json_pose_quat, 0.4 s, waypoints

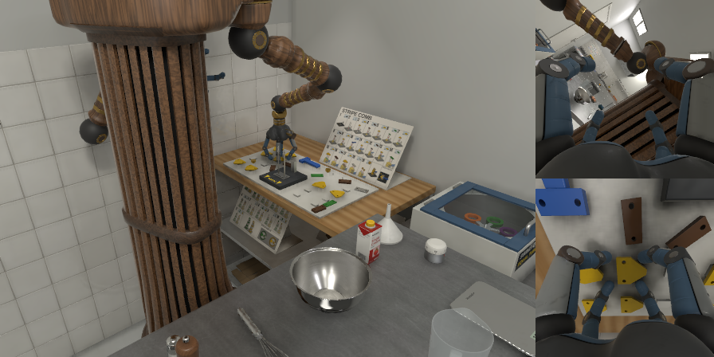R 652 -20 890, 0 0 -100, -41 91 0, 70, tips 0 -44 179, 45 0 179, 0 45 179, -44 0 179. L 258 94 1388, -25 -92 30, 38 19 90, 138, tips 0 79 179, 78 0 179, 0 -79 179, -78 0 179. Base. Camera -1034 -995 1714, 76 48 -44, 52 -85 -2
{"right": {"position": [0.652, -0.020, 0.890], "rotation": [0.001, -0.211, 0.978, 0.000], "gripper": 0.070, "thumb": [0.000, -0.044, 0.179], "index": [0.045, 0.000, 0.179], "middle": [0.000, 0.045, 0.179], "ring": [-0.044, 0.000, 0.179]}, "left": {"position": [0.258, 0.094, 1.388], "rotation": [0.772, 0.590, 0.017, -0.235], "gripper": 0.138, "thumb": [0.000, 0.079, 0.179], "index": [0.078, 0.000, 0.179], "middle": [0.000, -0.079, 0.179], "ring": [-0.078, 0.000, 0.179]}, "base": [0.000, 0.000, 0.000]}

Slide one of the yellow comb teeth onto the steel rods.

{"right": {"position": [0.651, -0.020, 0.891], "rotation": [0.001, -0.215, 0.977, -0.001], "gripper": 0.060, "thumb": [0.000, -0.039, 0.179], "index": [0.040, 0.000, 0.179], "middle": [0.000, 0.040, 0.179], "ring": [-0.039, 0.000, 0.179]}, "left": {"index": [0.079, 0.000, 0.179], "ring": [-0.079, 0.000, 0.179]}}
